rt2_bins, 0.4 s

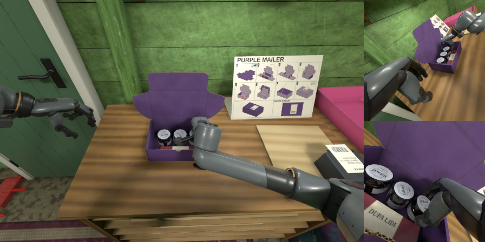R 578 -59 52, 22 -1 -98, 98 1 22, 57, tips 16 10 124, 27 84 125, 6 83 125, -13 42 57. L 477 316 203, -1 -21 -98, -76 64 -13, 40, tips 16 -18 123, 26 -75 124, 6 -74 125, -13 -40 67. Base. Head 0 45. Camera 131 0 581, 71 0 -71, 0 -100 0

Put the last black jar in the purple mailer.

0 127 129 161 128 128 128 76 128 124 128 128 132 128 128 132 128 128 128 131 155 121 125 76 144 168 169 128 124 128 128 130 128 128 131 127 128 128 127 128 128 128 128 128
